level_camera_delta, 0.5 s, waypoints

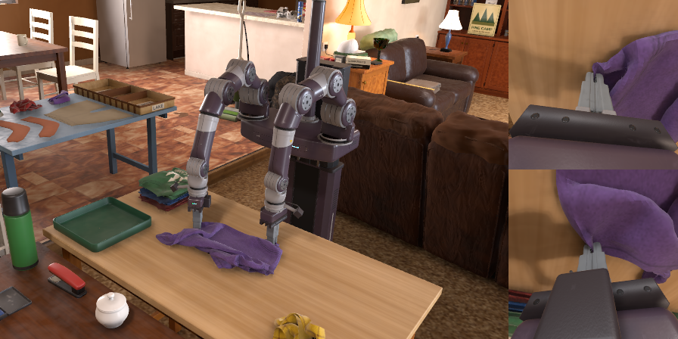R -163 897 1524, 0 100 0, -11 0 -99, 3. L 103 897 1438, 0 100 -1, -60 -1 -80, 3. Base. Camera 1711, 2 40 91, 100 -5 0

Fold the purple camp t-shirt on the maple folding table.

R503475504498511501497 L505472497498500501497 B500500500
